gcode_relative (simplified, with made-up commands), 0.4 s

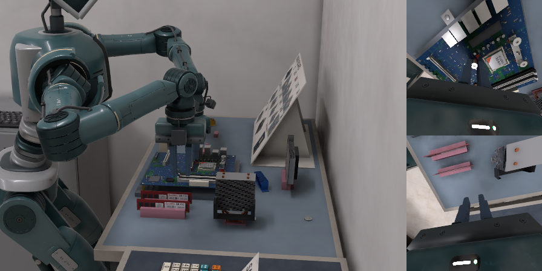R 303 -395 154, 0 0 -100, 96 -27 0, 21. L 388 -62 62, 0 0 -100, 46 -89 0, 13. Base. Camera 101 -1721 708, 18 93 -33, 98 -19 0

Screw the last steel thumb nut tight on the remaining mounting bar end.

T2 G91 G1 X0.0 Y0.0 Z0.0 A0.0 B0.0 C-47.8 S8.2
